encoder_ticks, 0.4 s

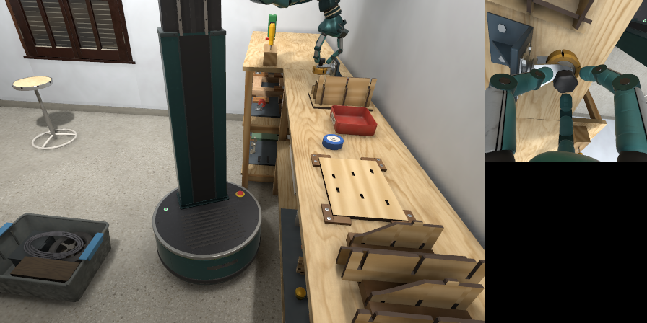R joints -102 32 64 -23 -75 -131, -1 495 951, -9 -12 -99, -56 -81 15, 41, tips 0 -29 152, 25 15 152, -25 14 152. Torso joints 830. Base. Camera 1006 -196 1244, -78 28 -56, 33 94 3
886,2416,2779,1785,1195,555,41,0,-29,152,25,15,152,-25,14,152,830,0,0,2048

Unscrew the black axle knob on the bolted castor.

872,2505,2613,1693,957,1144,42,0,-29,152,26,14,152,-25,15,152,830,0,0,2048
